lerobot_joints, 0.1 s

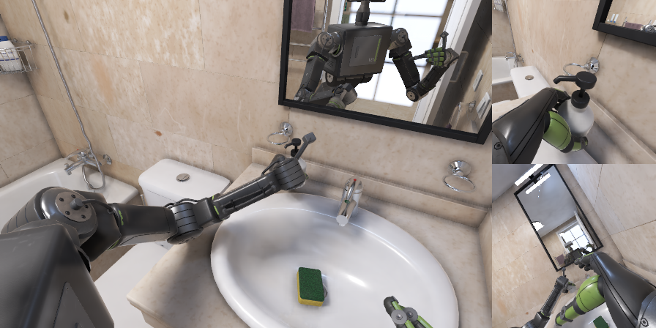R joints 23 23 -1 128 -87 58 -143, 384 -60 1172, -22 97 -13, 87 25 42, 96, tips 15 -12 123, 21 106 124, 4 106 125, -13 107 122, -28 104 102. L joints 38 31 -13 86 -20 -96 123, 589 505 967, 68 30 -67, 41 -91 0, 64, tips 15 -8 125, 21 -86 125, 4 -88 125, -13 -86 122, -28 -85 109. Torso joints 413. Camera 243 -158 1492, 22 80 -56, 96 -28 -1
{"right_j1.pos": 23.0, "right_j2.pos": 23.2, "right_j3.pos": -0.9, "right_j4.pos": 127.6, "right_j5.pos": -86.8, "right_j6.pos": 57.6, "right_j7.pos": -142.6, "right_grip.pos": 100, "right_thumb_x.pos": 14.9, "right_thumb_y.pos": -12.0, "right_thumb_z.pos": 123.1, "right_index_x.pos": 21.1, "right_index_y.pos": 105.6, "right_index_z.pos": 124.2, "right_middle_x.pos": 3.9, "right_middle_y.pos": 106.3, "right_middle_z.pos": 125.3, "right_ring_x.pos": -12.6, "right_ring_y.pos": 106.7, "right_ring_z.pos": 121.6, "right_little_x.pos": -28.2, "right_little_y.pos": 104.3, "right_little_z.pos": 102.2, "left_j1.pos": 38.0, "left_j2.pos": 31.3, "left_j3.pos": -12.9, "left_j4.pos": 86.1, "left_j5.pos": -19.7, "left_j6.pos": -96.4, "left_j7.pos": 122.8, "left_grip.pos": 66, "left_thumb_x.pos": 15.0, "left_thumb_y.pos": -8.4, "left_thumb_z.pos": 124.6, "left_index_x.pos": 20.7, "left_index_y.pos": -86.4, "left_index_z.pos": 125.1, "left_middle_x.pos": 3.8, "left_middle_y.pos": -87.7, "left_middle_z.pos": 125.2, "left_ring_x.pos": -12.6, "left_ring_y.pos": -86.0, "left_ring_z.pos": 121.9, "left_little_x.pos": -27.7, "left_little_y.pos": -84.7, "left_little_z.pos": 108.9, "t1.pos": 413.0}

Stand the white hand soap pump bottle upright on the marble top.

{"right_j1.pos": 22.9, "right_j2.pos": 23.2, "right_j3.pos": -0.9, "right_j4.pos": 127.7, "right_j5.pos": -86.8, "right_j6.pos": 57.6, "right_j7.pos": -142.5, "right_grip.pos": 100, "right_thumb_x.pos": 14.9, "right_thumb_y.pos": -12.0, "right_thumb_z.pos": 123.1, "right_index_x.pos": 21.1, "right_index_y.pos": 105.6, "right_index_z.pos": 124.3, "right_middle_x.pos": 3.9, "right_middle_y.pos": 106.3, "right_middle_z.pos": 125.3, "right_ring_x.pos": -12.6, "right_ring_y.pos": 106.7, "right_ring_z.pos": 121.6, "right_little_x.pos": -28.2, "right_little_y.pos": 104.3, "right_little_z.pos": 102.2, "left_j1.pos": 36.5, "left_j2.pos": 32.3, "left_j3.pos": -12.1, "left_j4.pos": 88.9, "left_j5.pos": -18.2, "left_j6.pos": -96.1, "left_j7.pos": 121.4, "left_grip.pos": 51, "left_thumb_x.pos": 16.0, "left_thumb_y.pos": -27.2, "left_thumb_z.pos": 122.7, "left_index_x.pos": 20.3, "left_index_y.pos": -76.2, "left_index_z.pos": 124.7, "left_middle_x.pos": 3.8, "left_middle_y.pos": -81.0, "left_middle_z.pos": 124.5, "left_ring_x.pos": -12.2, "left_ring_y.pos": -82.6, "left_ring_z.pos": 121.8, "left_little_x.pos": -27.7, "left_little_y.pos": -84.8, "left_little_z.pos": 108.9, "t1.pos": 413.1}
